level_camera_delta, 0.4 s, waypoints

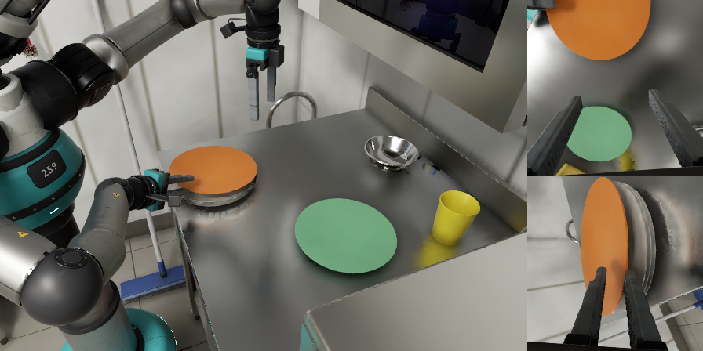R -182 595 713, 41 51 76, -23 86 -45, 20. L -1 413 770, 0 100 0, 40 0 92, 80. Camera 660, 0 62 78, 100 0 0

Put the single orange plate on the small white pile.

R503497504468500518506 L500500501
